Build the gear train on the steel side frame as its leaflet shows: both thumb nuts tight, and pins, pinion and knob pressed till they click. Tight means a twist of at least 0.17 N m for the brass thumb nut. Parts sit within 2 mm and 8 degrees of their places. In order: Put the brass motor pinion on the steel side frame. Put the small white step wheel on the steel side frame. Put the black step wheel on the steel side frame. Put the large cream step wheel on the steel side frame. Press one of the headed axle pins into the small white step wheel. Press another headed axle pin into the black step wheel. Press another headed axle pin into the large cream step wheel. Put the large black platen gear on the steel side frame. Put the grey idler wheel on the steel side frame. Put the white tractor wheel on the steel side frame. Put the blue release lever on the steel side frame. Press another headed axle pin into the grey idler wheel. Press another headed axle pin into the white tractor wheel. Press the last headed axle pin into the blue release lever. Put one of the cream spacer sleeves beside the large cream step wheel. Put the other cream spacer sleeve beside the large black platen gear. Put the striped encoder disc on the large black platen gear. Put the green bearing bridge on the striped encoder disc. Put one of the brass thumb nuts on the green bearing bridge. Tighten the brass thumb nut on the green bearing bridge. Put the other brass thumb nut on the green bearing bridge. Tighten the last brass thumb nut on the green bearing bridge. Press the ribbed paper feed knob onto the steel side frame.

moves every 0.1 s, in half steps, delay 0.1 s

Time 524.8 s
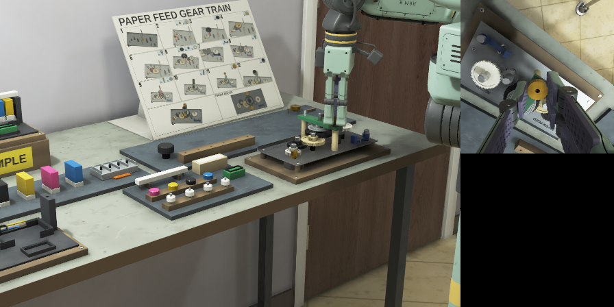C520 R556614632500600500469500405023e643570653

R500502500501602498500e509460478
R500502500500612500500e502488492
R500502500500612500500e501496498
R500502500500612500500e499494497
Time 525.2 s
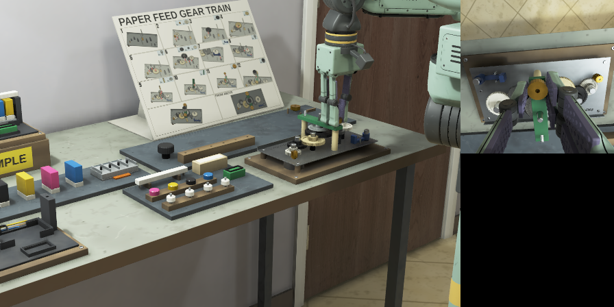C520 R556614632500600500412500452023e645563649

R500502500500612500500e500502500
R499502502500610500500e496512507
R499502502500610500500e496512507
R499502502500612500500e497502501
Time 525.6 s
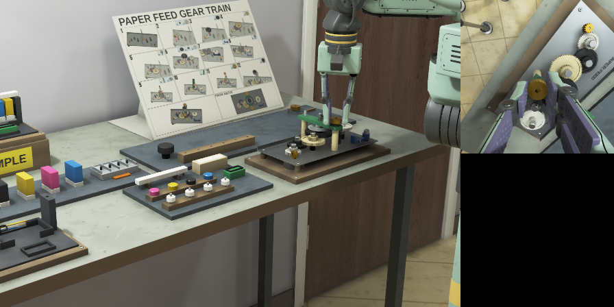C520 R556614632500600500402500522023e645564650

R499502502500612500500e498498499
R499502502500612500500e497502501
R499502502500610500500e497506503
R499502502498612499500e498500499
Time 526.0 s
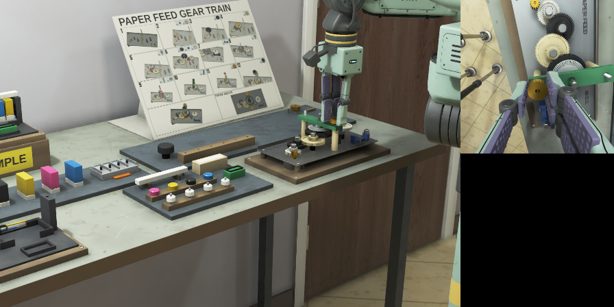C520 R556614632500600500460500592023e644564650

R499502502498612499500e501496498
R499502502501614498500e499502502
R499500502501612498500e497504503
R499500502500612500500e500500500
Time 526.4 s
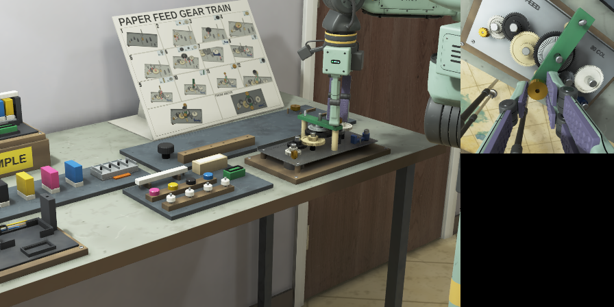C520 R556614632500600500541500591023e644564650

R501500503500612500500e503496497
R501500503500610500500e500502500
R501500503501612498500e499504502
R502500501501614498500e498498499
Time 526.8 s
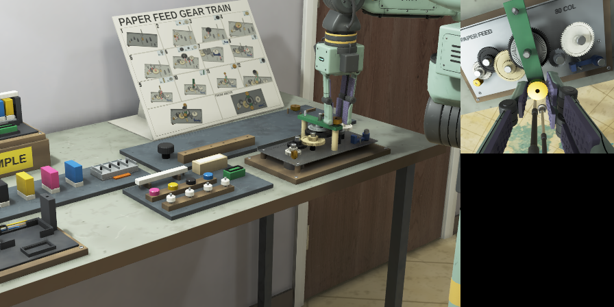C520 R556614632500600500595500531023e645564650

R502500501501612498500e501496498
R502500501501610498500e499500502
R502500501501606498500e503484490
R502500501501590498500
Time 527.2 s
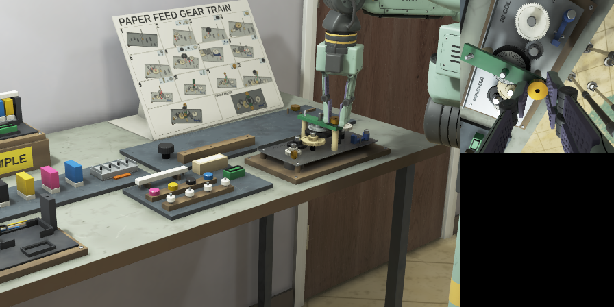C520 R556614632499600500587501451023e645564650

R500500500500572500500
R500500500500540500500
hold
hold
